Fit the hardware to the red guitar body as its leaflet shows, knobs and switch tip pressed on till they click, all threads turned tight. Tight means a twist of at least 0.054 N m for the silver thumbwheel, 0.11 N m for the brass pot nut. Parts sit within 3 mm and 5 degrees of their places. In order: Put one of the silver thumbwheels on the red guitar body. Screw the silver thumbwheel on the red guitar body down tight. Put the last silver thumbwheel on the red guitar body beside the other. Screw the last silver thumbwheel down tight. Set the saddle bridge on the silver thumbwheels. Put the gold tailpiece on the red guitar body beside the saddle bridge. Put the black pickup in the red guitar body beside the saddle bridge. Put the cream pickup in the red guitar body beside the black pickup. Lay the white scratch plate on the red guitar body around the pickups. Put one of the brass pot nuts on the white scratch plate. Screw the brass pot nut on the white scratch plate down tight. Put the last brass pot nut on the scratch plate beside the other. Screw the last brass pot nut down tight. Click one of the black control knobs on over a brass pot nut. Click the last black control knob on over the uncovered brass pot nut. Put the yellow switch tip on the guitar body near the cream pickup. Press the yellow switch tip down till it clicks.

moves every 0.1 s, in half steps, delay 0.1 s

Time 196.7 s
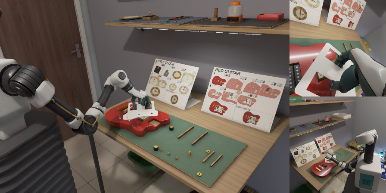C525 R487648534501600499600499497042t515514624i524571625m506571625r490542556l478542551e422638473

R493502512497534501500
R491502518497540503500
R491502520497544503500
R489506519496546501500
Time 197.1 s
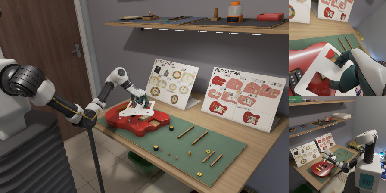C525 R485647538499600497597500474042t516514624i524571625m506571625r490542556l478542551e420633483

R487512519496546501500
R488518517496544501500
R490524516496540501500
R491534512497534501500
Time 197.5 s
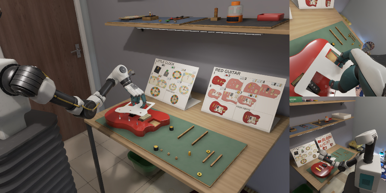C525 R482649543497600495583499444042t516514624i524571625m506571625r490542556l478542551e419625493

R493542508499526502500
R496542501499514502500
R499534496
R500518494
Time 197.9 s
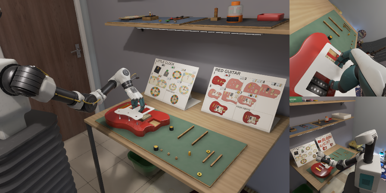C525 R481657545496600493570498429042t516514624i524571625m506571625r490542556l478542551e420620498

hold
hold
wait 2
R502502494
R503502491
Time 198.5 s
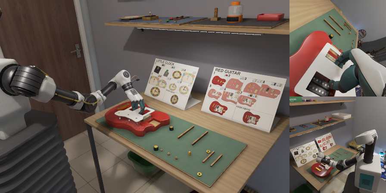C525 R481659545496600494570499429042t516514624i524571625m506571625r490542556l478542551e419621498

hold
hold
hold
R499504496t500523496m500487495
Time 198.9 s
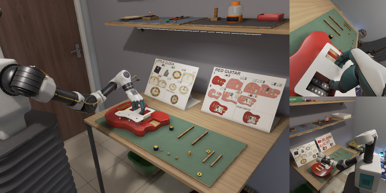C525 R481659545496600494571499429042t516514624i524571625m506571625r490542556l478542551e420621497

R499508497502500501500
R497510497503498499500
R497512497503498499500
R498512495
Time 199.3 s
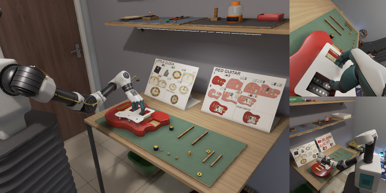C525 R481660545496600495571499430042t515514624i524571625m507571625r490542556l478542551e419621497

R499510496502500501500
R499510496
R499510496
R500510494
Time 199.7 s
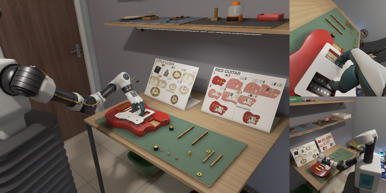C525 R480662545496600495571499430042t515514624i524571625m507571625r490542556l478542551e419622497

R500510494
R500508494
R499500496
hold
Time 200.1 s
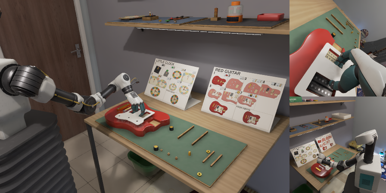C525 R480663545496600496571499430042t515514624i524571625m507571625r490542556l478542551e419622496

hold
hold
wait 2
Rt501520497i499493499m499489496
Rt500508499i499497499m500495498
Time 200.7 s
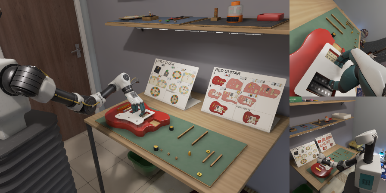C525 R480663545496600495571500430042t515514624i524571625m507571625r490542556l478542551e419622497

Rt500499500i500501500m500501500
Rt500497500i500503500m500503500
Rt500496500i500505500m500505500
Rt500493500i500511500m500512500r500500503l500499503
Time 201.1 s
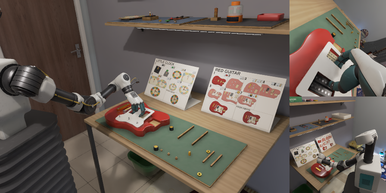C525 R480663545496600495571500430047t515512624i524574625m507573625r490542556l478542551e419622497

Rt500497500m500510500r500499504
Rt500501500i500506500r500497504l501498506
R500500494r500499505l500499504
R500484494r500499505l500500503
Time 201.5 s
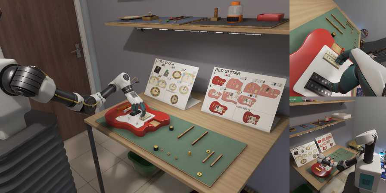C525 R480663545496600495571500430060t515508624i524583625m507584625r490540560l478540555e419622497

R503462492r500500504l500500502
R513442481502500494500
R526432463504502489500r500500502l500500502
R543448435509504482500l501500501
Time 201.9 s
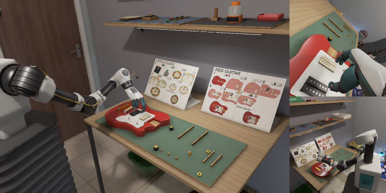C525 R482654543499600496571498430059t515510624i524583625m507584625r490540565l478540558e419622496

R560470411511504476500
R566492394512506472500l501499501
R565502390513506471500
R562506388515506469500
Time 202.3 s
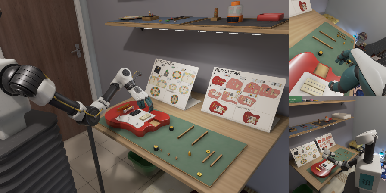C525 R495647525517598505568492427059t515510624i524583625m507584625r490540566l479539559e425631482

R557506389515506469500
R552506387513506471500
R546508389512506472500
R537506403513504475500
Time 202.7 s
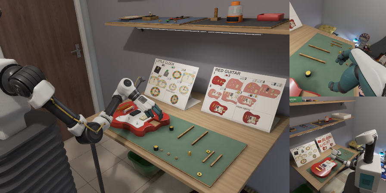C525 R507647503538591513563485424059t515510624i524583625m507584625r490540566l479539560e431639455

R530506417512504479500
R522508440507504486500
R514512461503502491500
R507510479
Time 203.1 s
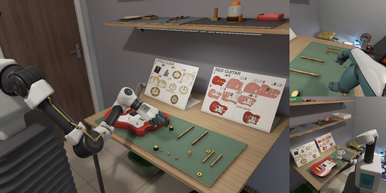C525 R513648489550584519559482421059t515510624i524583625m507584625r490540566l479539560e437636431

R503506491501500498500
R502502494
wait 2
Rt500498500i500503501m499497499
Rt500493501i498509501m498481492
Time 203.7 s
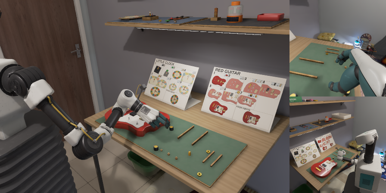C525 R514649487552584519558482421059t515510624i524583625m507584625r490540566l479539560e437636427

Rt500485500i494517500m498465474
Rt500481499i493518498m500465457
Rt500485498i496513498m499479463
Ri496507498m501493475
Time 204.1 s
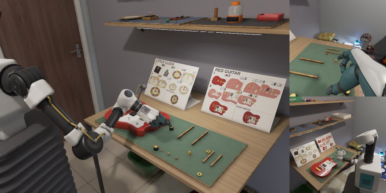C525 R514649487552584519558482421066t515493624i519602625m504546591r490540566l479539560e437636427

Rt500497499i497502499m501499491
Rm501500495
R503502492t500506501i499497501
R511500483499502504500t500516501i500489502
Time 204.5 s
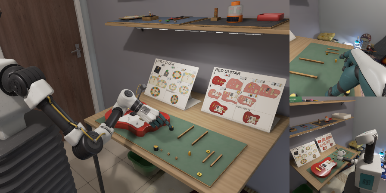C525 R514649487552584519558482421072t515488623i515605624m506544575r490540566l479539560e437636427

R524494470495502507500t500516499i500488502
R539496452488506509500t500513495i500488499
R551500435478510507500t500511488i500490493
R558504423469512497500t501511484i500490487
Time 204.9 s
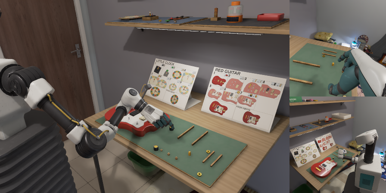C525 R519648480548587512556479420046t515507621i515591625m506544574r490540566l479539560e442631424

R560504415464514489500t501510487i501489483
R559506407468514488500t501512492i501490488
R559506402481510495500t501510497i501490494
R554512405496506511500t500505499i501490499
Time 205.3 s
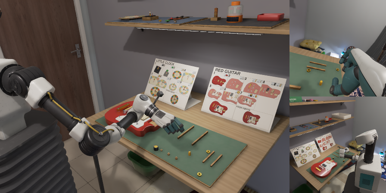C525 R532648462553584487547458422025t517520607i516576608m506544574r490540566l479539560e447627422

R549520411509504529500i500495500
R542524419515502540500t500499500i501496500
R537530426518502545500i500498500
R533534431518502549500t500502500
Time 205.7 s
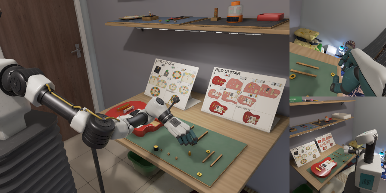C525 R542652445534594491552474419018t517523606i517569608m506544574r490540566l479539560e456608409

R533548433515504546500t500501500i500498499r500500499
R529560436512504538500t500503500i500500501r500500499
R521572454506502525500t500503499i500496499m500500499l500500499
R514570473502500513500t501501500i500501500m500499500r500500501l500501500
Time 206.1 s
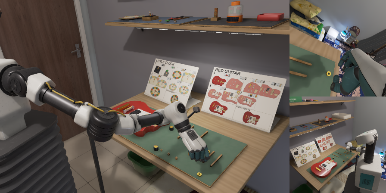C525 R547662431504600501554499416015t517525606i517567608m506544574r490540566l479539560e460603412

R506564489i500501500
R504546499
R504528501498500499500
R504514499m500501500r500500499l500499500
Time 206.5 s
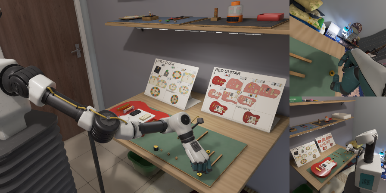C525 R548673429500600501555501416014t518526606i517568608m507543574r490540567l479540560e459612422

hold
hold
R504514499
R504524499
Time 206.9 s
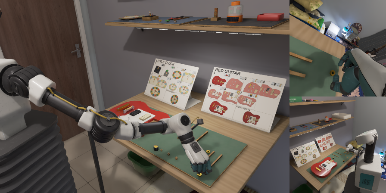C525 R548674429500600500555500416015t518526606i517568608m507544574r490540566l479539560e458613424

R506530500
R506530500
R506528500
R507524498
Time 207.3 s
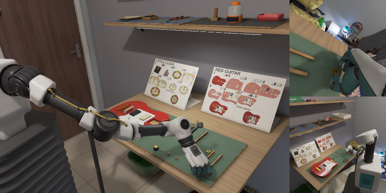C525 R548679430500600500555500416015t518526606i517568608m507544574r490540566l479539560e458615428

R507520498
R505516498t500505500i501495500
R507510498
hold
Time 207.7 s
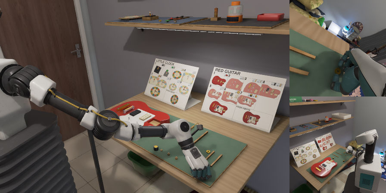C525 R548681429500600500555500416012t518528606i518566608m507544574r490540566l479539560e458616431

Ri500495500
Rt500501500i500495500
Rt500501500
Ri500500501
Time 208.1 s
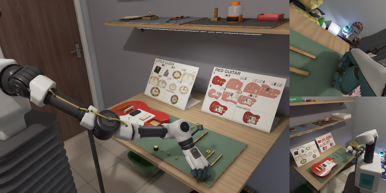C525 R548681429500600500555500416007t518531606i518561608m507544574r490540566l479539560e458616432

Rt500501499i500499499m500500499
Rt501503498i501496498m500500497r500500498l501501498
Rt500505498i501494497r500500497
Rt500504498m500500497l501500497
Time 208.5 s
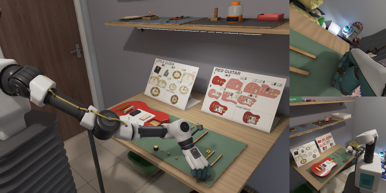C525 R548681429500600500555500416006t518532606i518561607m507544573r490540565l479539559e458616432

Rt500505498i501493498m500500497r500500497l500500497
Rm500500497r500500497
R505502498m500500497r500500497l500500498
R504498499m500500497r500500497l500501498
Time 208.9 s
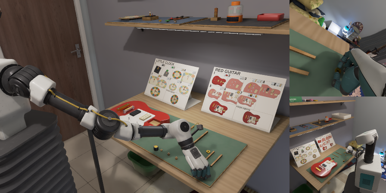C525 R548681430500600500555500416005t518532606i518561608m507544569r490540561l479539555e458616432

R507488498
R505480498m500500497r500501497l500501498
R505474498
R503472497m500500497l500501498
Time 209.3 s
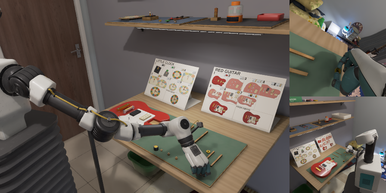C525 R548677430500600500555500416005t518532606i518560608m507544566r490540558l479541553e458615428

R503482499m500501498r499501499
hold
hold
Rr500502499
hold
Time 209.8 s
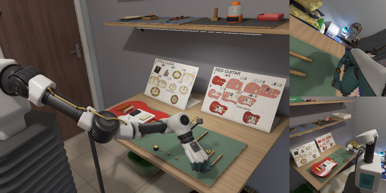C525 R547674430500600500555500416006t518532607i518560608m507545563r490541557l478541552e458613423

hold
R507506498
R509508499
hold
hold
